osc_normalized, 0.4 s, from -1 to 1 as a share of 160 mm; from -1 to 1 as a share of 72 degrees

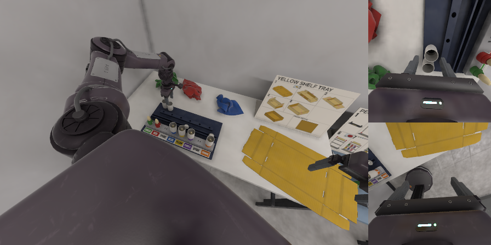R 452 -238 1140, 0 0 -100, 0 -100 0, 110. L 467 540 906, 0 0 -100, -93 -36 0, 56. Base. Head 44 57. Camera 107 51 1541, 39 38 -84, 69 -72 0

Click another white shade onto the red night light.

[-0.002, 0.000, 0.001, 0.000, 0.000, 0.000, -1.00, 0.001, 0.003, -0.040, 0.000, 0.000, 0.000, -0.01, 0.000, 0.000, 0.000, 0.000, 0.000]
